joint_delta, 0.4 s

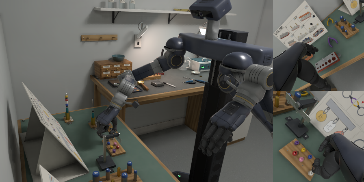R joints 19 64 -77 84 36 -73 46, 572 -12 50, 0 0 -100, 97 25 0, 10, tips 17 29 107, 18 65 108, 6 43 74, -10 40 66, -22 39 59. L joints 87 68 -44 110 74 -103 6, 383 421 232, 0 0 -100, -100 0 0, 96, tips 15 12 123, 21 -106 124, 4 -106 125, -13 -107 122, -28 -104 102. Torso joints 536. Base. Camera 897 806 617, -46 -81 -36, -88 48 5

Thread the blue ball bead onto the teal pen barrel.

R498464471473468549513501t500500500m500500500r500500500l500500500 B500500500
